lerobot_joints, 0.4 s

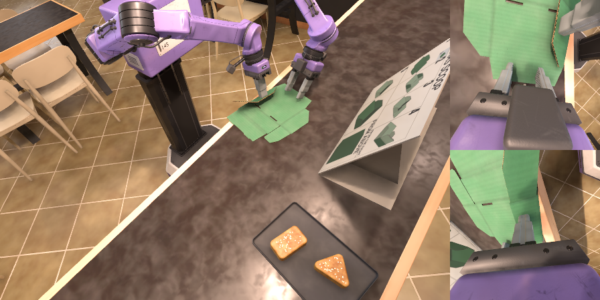R joints 118 1 57 90 -58 -74 28, 506 38 32, 30 -8 -95, -92 25 -31, 0. L joints 114 20 35 67 8 -71 -77, 589 118 20, -12 -48 -87, -97 26 -1, 50. Torso joints 714. Base. Camera 948 -538 647, -49 38 -78, 74 65 -15
{"right_j1.pos": 118.1, "right_j2.pos": 0.8, "right_j3.pos": 57.3, "right_j4.pos": 90.2, "right_j5.pos": -57.5, "right_j6.pos": -73.9, "right_j7.pos": 28.1, "right_grip.pos": 0, "left_j1.pos": 113.6, "left_j2.pos": 19.7, "left_j3.pos": 35.2, "left_j4.pos": 67.5, "left_j5.pos": 7.5, "left_j6.pos": -71.4, "left_j7.pos": -77.4, "left_grip.pos": 53, "t1.pos": 713.6, "forward.pos": 0.0, "left.pos": 0.0, "turn_left.pos": 0.0}

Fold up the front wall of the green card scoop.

{"right_j1.pos": 117.0, "right_j2.pos": 0.6, "right_j3.pos": 56.8, "right_j4.pos": 88.7, "right_j5.pos": -58.0, "right_j6.pos": -73.6, "right_j7.pos": 27.3, "right_grip.pos": 0, "left_j1.pos": 112.2, "left_j2.pos": 19.3, "left_j3.pos": 35.3, "left_j4.pos": 66.8, "left_j5.pos": 7.5, "left_j6.pos": -71.2, "left_j7.pos": -77.9, "left_grip.pos": 54, "t1.pos": 712.3, "forward.pos": 0.1, "left.pos": 0.0, "turn_left.pos": 0.0}
